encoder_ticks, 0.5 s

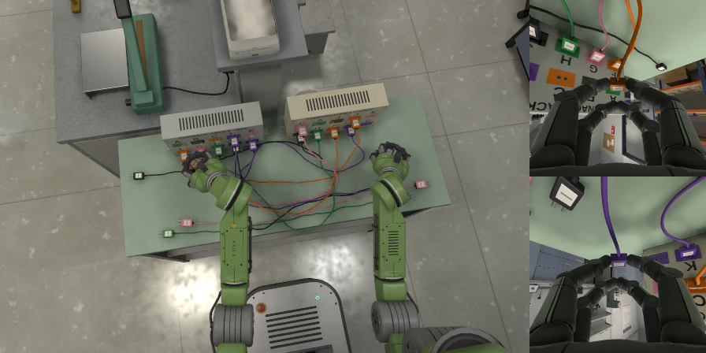R joints 8 -35 75 69 2 -79 -41, 571 -347 934, 61 -41 -68, 56 83 0, 18, tips 18 -15 146, 18 19 146, -18 4 146, -18 -7 146. L joints -10 -21 75 61 -2 -96 -21, 615 235 986, 60 42 -68, -57 82 0, 18, tips 19 17 146, 18 -17 146, -18 -6 146, -18 5 146. Torso joints 698. Base. Camera 280 91 2014, 25 -4 -97, -17 -99 0
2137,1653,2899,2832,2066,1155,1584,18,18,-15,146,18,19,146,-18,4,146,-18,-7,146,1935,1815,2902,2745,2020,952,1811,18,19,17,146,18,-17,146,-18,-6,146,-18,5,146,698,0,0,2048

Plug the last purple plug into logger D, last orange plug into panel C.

2192,1684,2886,2811,2272,1220,1268,3,18,-4,142,18,3,141,-18,-11,138,-18,8,139,1939,1772,2904,2796,2134,1056,1562,4,19,5,141,18,-2,140,-18,9,139,-18,-10,138,698,0,0,2048
